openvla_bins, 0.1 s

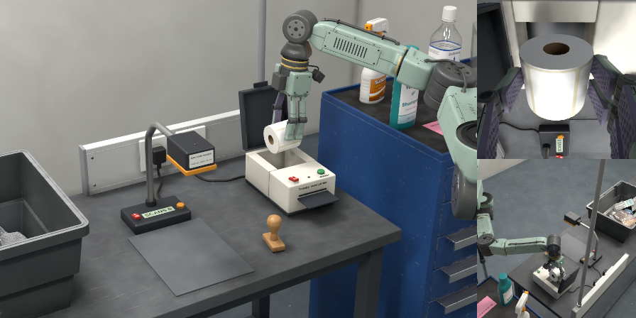R 111 -75 1893, -12 92 38, 48 39 -79, 67. Camera 932, 1 -90 -44

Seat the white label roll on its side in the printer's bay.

127 134 132 128 128 128 119
